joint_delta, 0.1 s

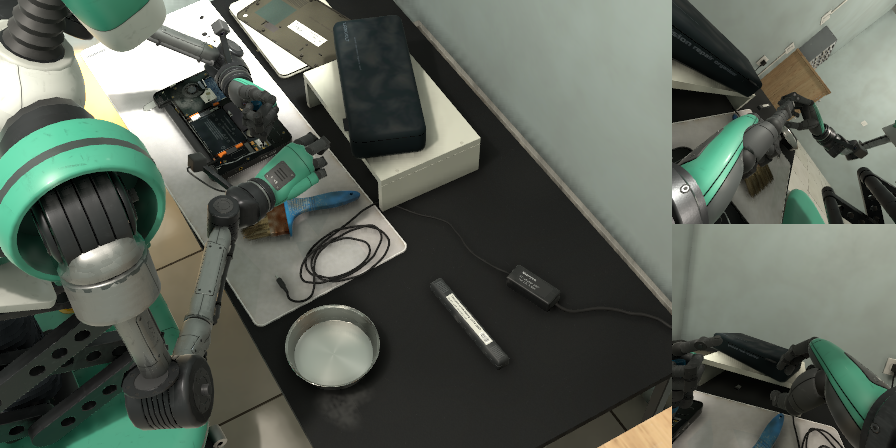R joints 29 23 -55 105 111 36 -69, 534 52 146, 57 48 -67, 79 -7 61, 32, tips 15 23 125, 24 70 125, 6 70 125, -10 40 66, -21 39 59. L joints 64 39 -75 46 -14 90 136, 468 170 130, -67 -74 4, -74 67 -2, 0, tips 67 -94 80, 23 -42 60, 6 -41 60, -12 -35 47, -29 -43 56. Torso joints 7. Camera 126 -988 1412, 24 56 -79, 88 -47 -6

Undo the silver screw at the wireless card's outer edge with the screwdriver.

R501499500499502500498499t500500499i500500500l500500500 L499486500477501511498500t498499500i500497496m500497495r500498499l500499499
